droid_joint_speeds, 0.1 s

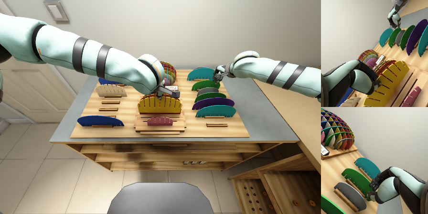R joints 77 70 -73 93 72 -58 71, 627 -290 977, 12 0 -99, 99 0 12, 10, tips 12 27 104, 18 50 105, 3 49 106. L joints 114 44 -94 117 87 -79 119, 460 1 1027, 0 -2 -100, -98 18 -1, 0, tips 15 -36 102, 17 -46 102, 5 -44 100. Torso joints 251. Base. Head 0 45. Camera 136 -1 1371, 62 0 -78, 0 -100 0

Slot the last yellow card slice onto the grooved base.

[0.00, 0.01, 0.00, 0.01, 0.00, 0.00, 0.01, 0.87, 0.000, 0.000, 0.000, 0.000, 0.000, 0.000, 0.000, 0.000, 0.000, -0.19, -0.09, -0.09, 0.02, -0.29, 0.01, 0.15, 1.00, 0.000, 0.000, 0.000, 0.000, 0.000, 0.000, 0.000, 0.000, 0.000, 0.000, 0.000, 0.000, 0.00, 0.00, 0.00]
